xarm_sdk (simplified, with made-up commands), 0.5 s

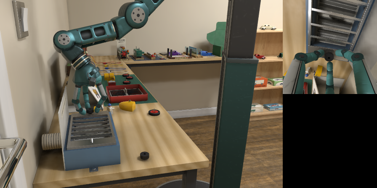R 396 301 88, 0 0 -100, 99 12 0, 37, tips 0 -27 152, 23 13 152, -23 13 152. Base. Camera 20 1047 401, 23 -92 -30, -97 -24 0
arm.set_servo_cartesian([395.8, 301.4, 87.8, -179.9, 0.0, 97.0])
arm.set_gripper_position(211)
arm.move_thumb(0.0, -26.7, 152.5)
arm.move_index(23.1, 13.3, 152.3)
arm.move_middle(-23.1, 13.3, 152.2)
base.move(0.0, 0.0, 0.0)

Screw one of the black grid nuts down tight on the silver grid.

arm.set_servo_cartesian([394.6, 301.9, 87.5, -179.9, -0.1, 159.6])
arm.set_gripper_position(212)
arm.move_thumb(0.0, -26.9, 152.6)
arm.move_index(23.9, 13.9, 152.3)
arm.move_middle(-23.1, 13.5, 152.2)
